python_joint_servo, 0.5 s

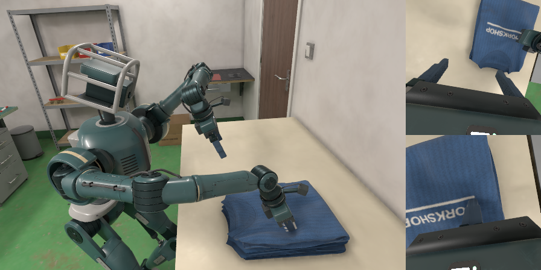R joints 101 10 -111 53 -79 57 -160, 679 -52 863, 41 17 -90, 39 -92 1, 0. L joints 133 21 -100 103 -73 93 -80, 425 69 1047, 36 17 -92, 39 -92 -1, 110. Torso joints 258. Base. Camera 654 -660 1467, -33 83 -44, 94 35 -6
right.servo_j([1.761, 0.171, -1.934, 0.929, -1.382, 0.996, -2.789])
right.gripper.move(0.000)
left.servo_j([2.318, 0.373, -1.745, 1.790, -1.267, 1.631, -1.404])
left.gripper.move(0.110)
torso.move(0.258)
base.move(0.000, 0.000, 0.000)

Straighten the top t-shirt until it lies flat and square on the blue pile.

right.servo_j([1.738, 0.135, -1.922, 0.846, -1.370, 1.004, -2.836])
left.servo_j([2.317, 0.373, -1.745, 1.787, -1.268, 1.631, -1.406])
